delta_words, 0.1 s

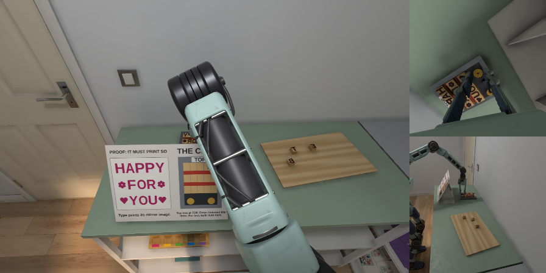R -17 699 609, 0 100 0, -32 0 -95, 32. Base. Camera 1566, 0 71 71, 100 0 0

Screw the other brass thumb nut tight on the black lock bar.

R near 1 ccw 29
